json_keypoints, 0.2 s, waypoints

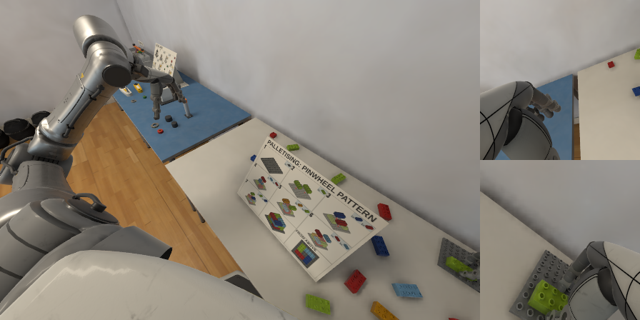R 508 -611 26, 2 -1 -100, 91 -41 2, 14, tips 15 29 134, 17 69 135, 7 48 68, -11 47 60. L 493 460 366, 0 0 -100, -100 0 0, 104, tips 9 10 133, 25 -112 135, 7 -113 135, -11 -113 131. Base. Camera 122 34 664, 61 27 -75, 40 -91 0
{"right": {"points": [505.9, -609.3, 146.1, 492.3, -603.7, 25.8, 523.2, -617.6, 26.5], "thumb": [15.0, 28.7, 134.0], "index": [17.1, 69.3, 134.8], "middle": [6.9, 48.4, 67.7], "ring": [-10.7, 47.0, 60.3]}, "left": {"points": [493.2, 460.2, 485.5, 431.2, 459.8, 365.6, 554.9, 459.8, 365.4], "thumb": [8.8, 9.9, 133.1], "index": [24.9, -112.5, 134.8], "middle": [6.5, -112.6, 135.3], "ring": [-11.3, -113.1, 131.3]}, "base": [0.0, 0.0, 0.000]}

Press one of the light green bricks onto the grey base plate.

{"right": {"points": [506.0, -608.5, 146.0, 492.6, -602.4, 25.8, 522.6, -615.8, 26.2], "thumb": [15.0, 28.0, 133.9], "index": [18.5, 69.6, 135.2]}, "left": {"points": [494.4, 458.3, 486.2, 432.4, 458.2, 366.3, 556.1, 458.2, 366.2]}, "base": [0.1, 0.0, 0.000]}
